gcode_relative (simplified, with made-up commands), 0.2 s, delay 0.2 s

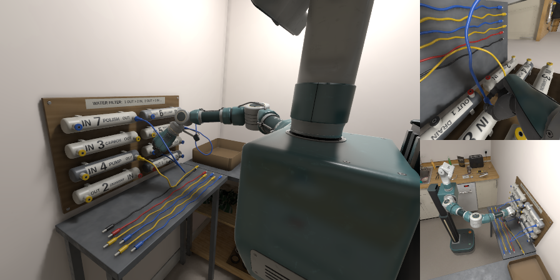R 733 -237 186, 74 -15 -66, -19 89 -41, 1, tips 14 36 124, 16 59 126, 7 45 63, -10 43 56, -22 42 51. Base. Camera 10 314 505, 58 -77 -27, -79 -61 5

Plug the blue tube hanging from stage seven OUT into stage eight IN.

G91 G1 X-0.4 Y-0.1 Z0.2 A0.0 B0.0 C0.0 S0.0
M100 (thumb) 0.0 -2.9 1.4
M100 (index) -0.5 3.0 1.5
M100 (middle) 0.0 -0.5 1.1
